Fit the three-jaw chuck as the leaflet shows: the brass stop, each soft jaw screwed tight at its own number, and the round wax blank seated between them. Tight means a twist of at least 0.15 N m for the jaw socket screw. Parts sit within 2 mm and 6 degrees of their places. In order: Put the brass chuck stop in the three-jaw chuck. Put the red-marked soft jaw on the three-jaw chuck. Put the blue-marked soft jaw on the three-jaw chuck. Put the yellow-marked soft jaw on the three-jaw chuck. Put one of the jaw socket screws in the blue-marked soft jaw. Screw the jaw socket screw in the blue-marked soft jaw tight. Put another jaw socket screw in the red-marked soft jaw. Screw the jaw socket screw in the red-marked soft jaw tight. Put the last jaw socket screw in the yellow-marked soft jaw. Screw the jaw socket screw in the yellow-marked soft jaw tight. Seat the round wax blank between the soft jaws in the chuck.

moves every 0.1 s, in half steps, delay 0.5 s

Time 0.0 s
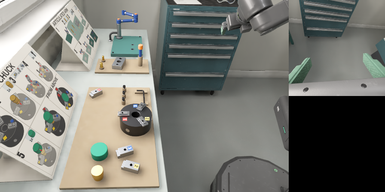C539 R603574453526561575594468493110e654481387

hold
B503500500
B512502500
B525504500
R494502501 B537505500
B548506500
B556507500
B561508499
B564509499
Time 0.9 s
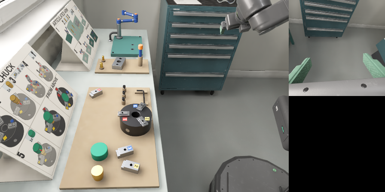C539 R600574454526561575595468493110e652481387

B565509500
B563509500
B558508500
B551507500
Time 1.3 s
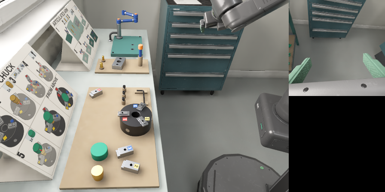C539 R579574458526561575594468493110e633481391

B542506500
B532504500
B520503500
hold
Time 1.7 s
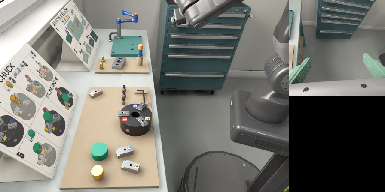C539 R551575462527561574594468493110e605481395

hold
hold
hold
hold
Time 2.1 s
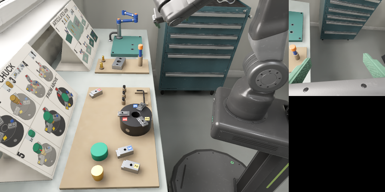C539 R535574465527561574594468493110e587481399

hold
hold
R496504486499504512500
R485510470496510525500
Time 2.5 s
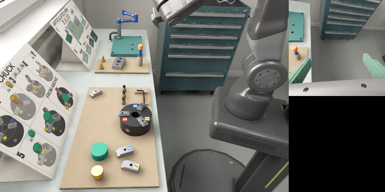C539 R534574465527561574594468493110e585481399

R474516449491520541500
R463520430484530556496
R455526411478540567500
R450530399473550570494
R448530395467556568500
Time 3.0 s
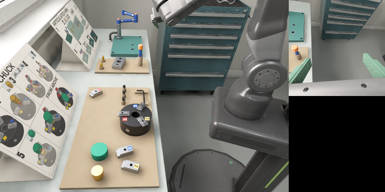C539 R534575464526562574595471492110e585481399

R446530394462560564500
R448528395458566556500
R449528393453570550496
R449528393451574543500
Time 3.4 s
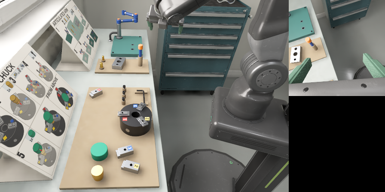C539 R526579450513577563596506472110e590480396

R452526393451576536500
R452524393449578529500
R455524393447580522496
R456524394446580513500
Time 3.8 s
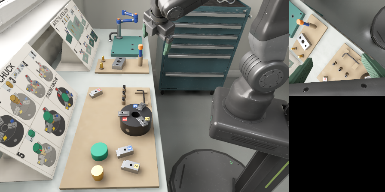C539 R515586428496592539564532430104e592480394

R459524394445582508500
R459522394445582502500
R461522395444584497496
R461522398445584492500
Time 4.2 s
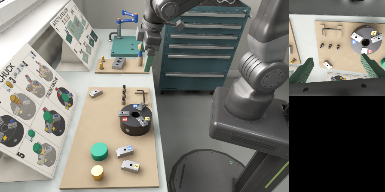C539 R505591405483598511508512401100e589480392

R462522396444582487500
R464522397442582483500
R464520397443582478496
R463520399443582473500
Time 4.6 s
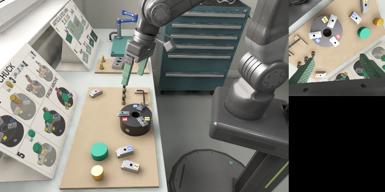C539 R495596382475596485450475417096e582482389

R464520400442580470500
R466520407447574471500
R470518418453564473500
R474522439468542480500
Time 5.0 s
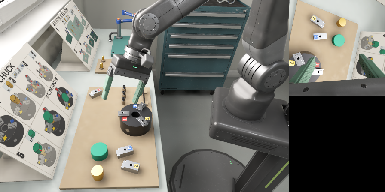C539 R487601360469588465412459476092e573485385

R483524461484520488500
R491516483494508495500
hold
hold
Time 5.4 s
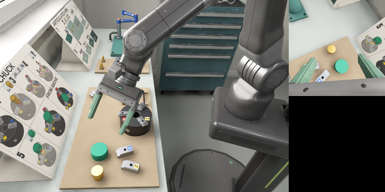C539 R479606339462579452411483542088e564489378

hold
hold
hold
R503496502
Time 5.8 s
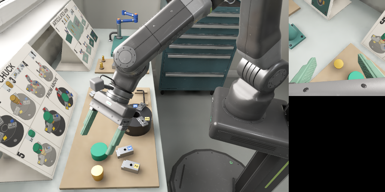C539 R475610329460576448421500561088e557493373

hold
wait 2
R505512504500500500494
R508528509500500500487
R512546514
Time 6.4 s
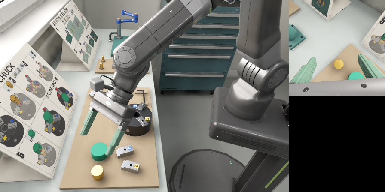C539 R475610329460575448421500561088e557493373

R514560518497500500479
R515568520
R512568517500500500500
R505554507
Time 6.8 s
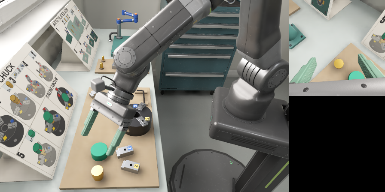C539 R476612330460576448421500561088e557493373

R499538494
R498520493
hold
hold
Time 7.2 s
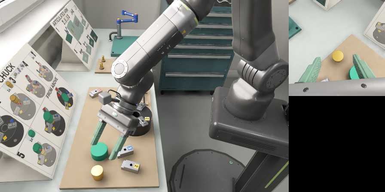C539 R478625333460575448421500561067e549498373

hold
hold
R493510492500500500489
R485524483500500500485
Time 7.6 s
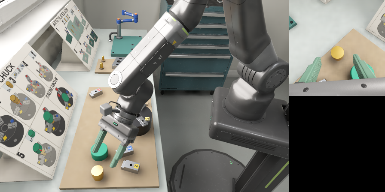C539 R478633332460575448421500561067e542503372

R482530478
R483528479
R489524481
R491520485
R495510493
R498502499
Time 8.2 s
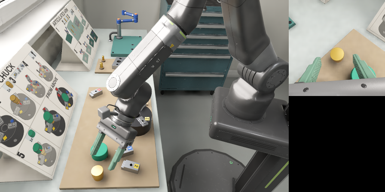C539 R476635331460575448421500561067e540506371

hold
R503498502500500500474
hold
hold
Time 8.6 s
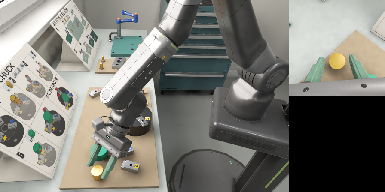C539 R473641326460575448421500561052e535511367

hold
hold
hold
hold
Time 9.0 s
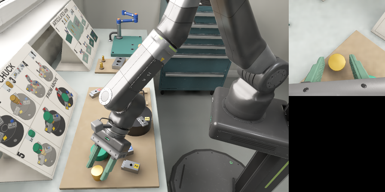C539 R472642326460575448421500561052e535511367

hold
R503472505
R507448513
R523436541500502500500
R539440574500504500500
R547452598500504500500
R552468608500504500500
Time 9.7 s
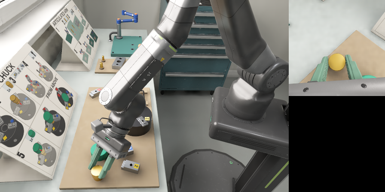C539 R473641326460576448421500561036e535511367

R554476609500504500500
R556474610500506500500
R556474610500506500500
R556476610500504500500
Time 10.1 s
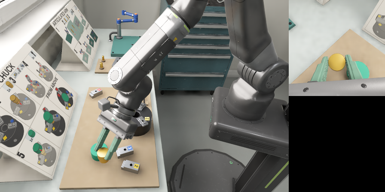C539 R478629337459576449422500563036e543502373

R552480605500504500500
R547488596500504500500
R530510562
R513528526500502500500
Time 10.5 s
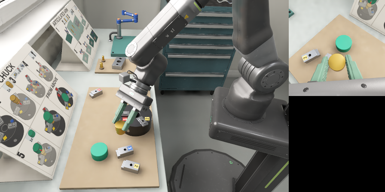C539 R489624361457576450424500566036e552494387

R503524505
hold
hold
R503498500
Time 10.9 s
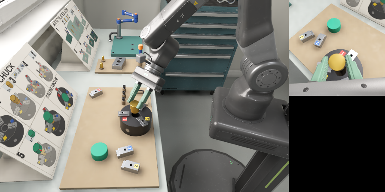C539 R499621382456575452426500568036e560489399

hold
R501504498
R501508498
R500508497
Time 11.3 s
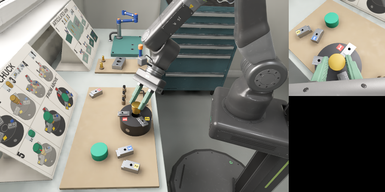C539 R499625383456576452427501568036e557491402

R498508499
R501508498
R501510498
R503510500
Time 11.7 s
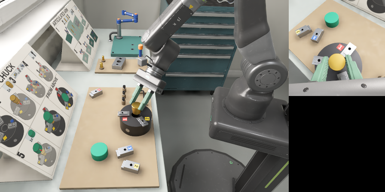C539 R499626383456576452427501568036e556492402

R502508501
R502508501
R503508500
R503510500
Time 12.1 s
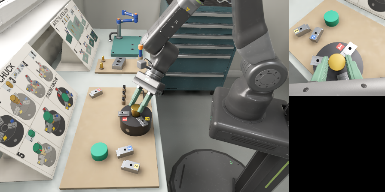C539 R499628383456576452427500568036e553493403

R503508500
R502506501
hold
R503500500
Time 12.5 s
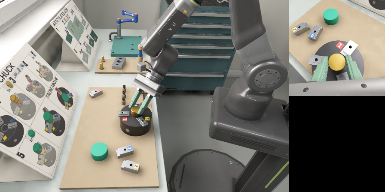C539 R499630383456576452427501568036e551495403

R503498500
hold
hold
R503500500500500500511
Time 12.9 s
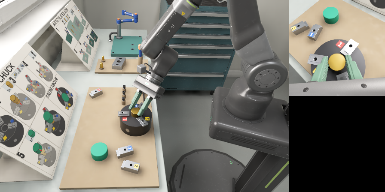C539 R499632383455575452427500568036e549496404

hold
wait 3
R500498500
hold
hold
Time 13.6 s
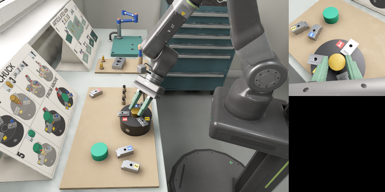C539 R499632383455575452427500568036e549496404

R502476507501500506500
R499456517501502508500
R473462537500498500500
R441484555500494487503
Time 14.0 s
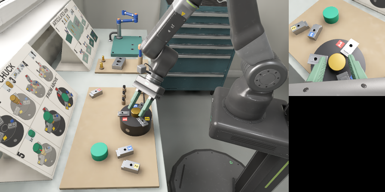C539 R499632383456576452427501568047e549496404

R419502571505490478500
R411508577511490473505
R410508582519492469500
R410508585528496468500
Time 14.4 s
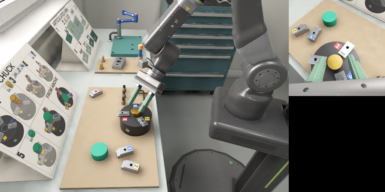C539 R498626385453574452427498569047e553493404

R409508586538502469500
R411508587545508469504
R414506583548514472500
R427508573547516479500
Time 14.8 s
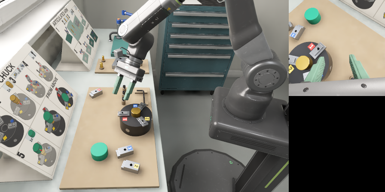C539 R481626400470583453423508563052e547498407

R452518548534512486500
R475526526519508492500
R491520511508504496500
hold
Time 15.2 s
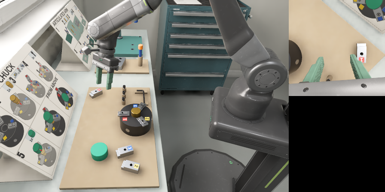C539 R462628419491597478427508567056e534508406

hold
hold
hold
hold
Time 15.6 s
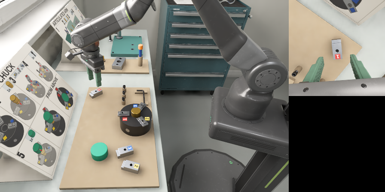C539 R452632428500600499433500574056e524518404

hold
R501500498
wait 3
R501520498500500500488
R500542497500498500485
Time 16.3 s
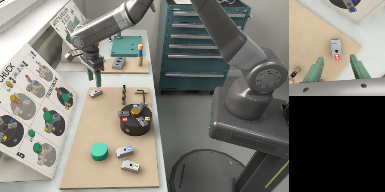C539 R452633428500600500433500574056e523519404

R500552497
R500548497
R501542498
R503532500
R503518500
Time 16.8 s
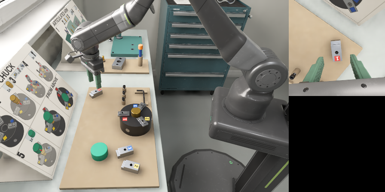C539 R452636428500600500433500574056e523520404

hold
hold
R502498501502500501475
hold
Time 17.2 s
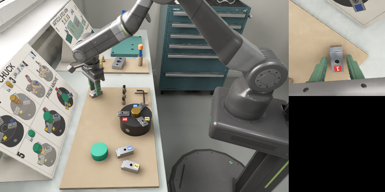C539 R452646427500600500432500573041e518526404

R503498500500500500500
hold
hold
hold
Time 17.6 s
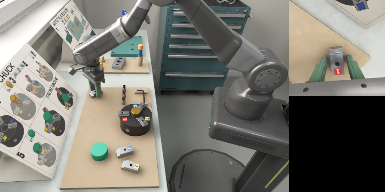C539 R452647427500600500432500573041e517527404

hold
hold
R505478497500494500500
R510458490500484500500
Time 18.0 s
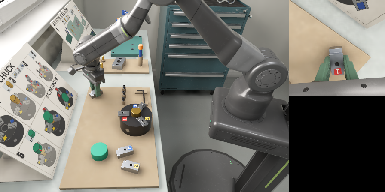C539 R452647427500600500432500573026e517527404

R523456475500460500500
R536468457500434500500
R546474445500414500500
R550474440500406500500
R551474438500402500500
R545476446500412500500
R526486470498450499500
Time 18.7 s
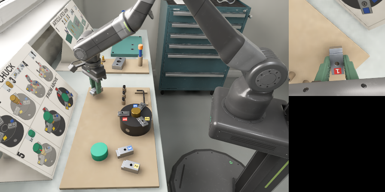C539 R454641425500600500422500563026e521522402

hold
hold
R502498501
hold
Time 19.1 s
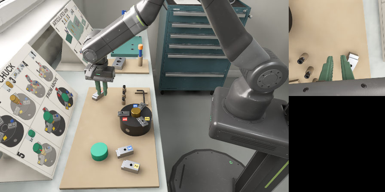C539 R464636412499600500400499500016e529512395

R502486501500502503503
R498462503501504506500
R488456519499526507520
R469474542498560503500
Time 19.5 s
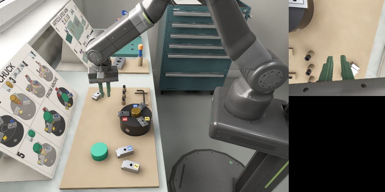C539 R467635408500600499402500478016e531510393

R456496559498584499516
R453504562498590496500
R465510551500572497504
R480522532500544497500
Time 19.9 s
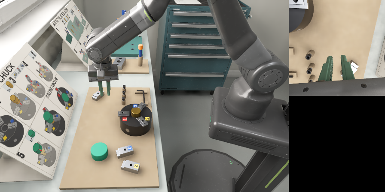C539 R467631409498600500402498480019e533508393

R492524514500522497500
R499512504
hold
hold
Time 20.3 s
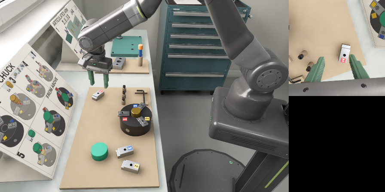C539 R458628419498600500406498533052e529512399

hold
R500522500500500500488
R500544500500500500484
R501554498
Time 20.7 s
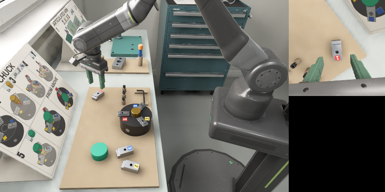C539 R455633424500600500415500553056e525517401

R503548500
R503542500
R502534501
R502520501
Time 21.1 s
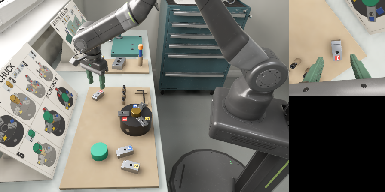C539 R455634424500600500415500553056e524517401

hold
R503498500
R503498500500500500476
hold
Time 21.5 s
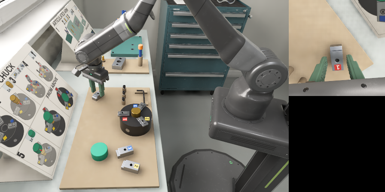C539 R455645423500600500415500553040e520523402

hold
hold
hold
hold
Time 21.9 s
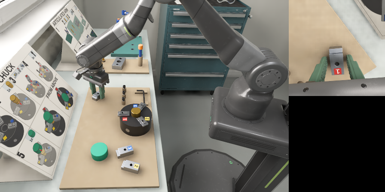C539 R455648424500600500415500553040e519525402

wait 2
R505478497500494500500
R510458490500484500500
R525454471500456500500
R539464454500430500500
R547470440500410500500
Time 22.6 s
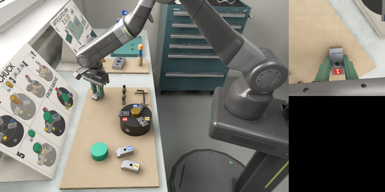C539 R455648424500600500415500553026e519525402

R554470435500402500500
R555468434500398500500
R555468434500398500500
R554468435500398497500
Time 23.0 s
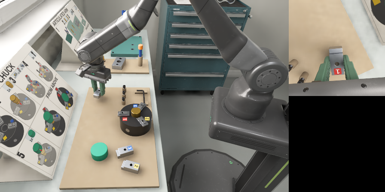C539 R459641419500600500405500532026e523519400

R555468437500398497500
R554468435500398500500
R554470435500400500500
R549474442500410500500
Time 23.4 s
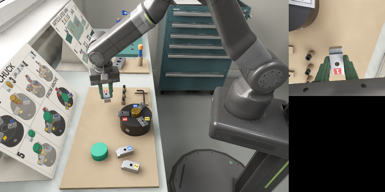C539 R470634406499600500408500461026e531510393

R543484452498424499500
R527508473498452499500
R511528489500480500500
R504526498500494500500
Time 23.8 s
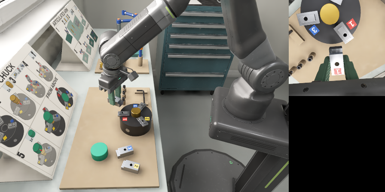C539 R481628392499600501460500408026e542501385

hold
hold
hold
hold
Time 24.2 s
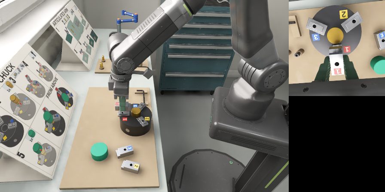C539 R488627383500600500505500400026e548497381

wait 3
R502500501
R499504502
R500508500
R502510501
R503508500
R502508501
